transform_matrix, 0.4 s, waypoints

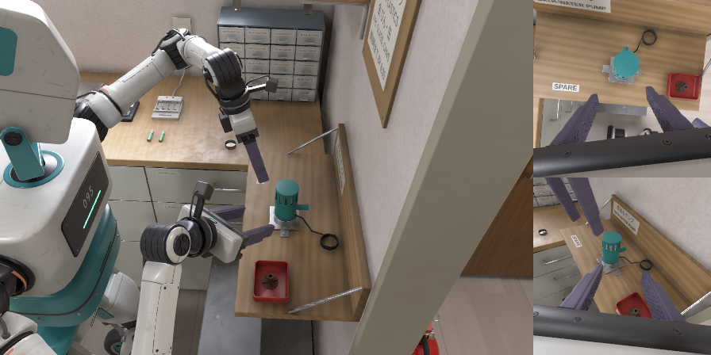R 467 25 178, 50 67 -55, 80 -60 -1, 68. L 469 195 183, 29 -4 -96, 24 -96 12, 84. Base. Camera 495 -554 860, -1 72 -69, 100 3 3
right matrix: 0.332 0.800 0.499 0.467 0.436 -0.599 0.671 0.025 0.836 -0.006 -0.548 0.178; gripper: 0.068
left matrix: 0.928 0.236 0.289 0.469 0.259 -0.965 -0.044 0.195 0.268 0.116 -0.956 0.183; gripper: 0.084
base: 0.000 0.000 0.000

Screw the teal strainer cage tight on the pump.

right matrix: 0.332 0.800 0.500 0.467 0.436 -0.600 0.670 0.025 0.836 -0.005 -0.548 0.178
left matrix: 0.869 0.306 0.388 0.440 0.351 -0.935 -0.048 0.199 0.349 0.178 -0.920 0.194
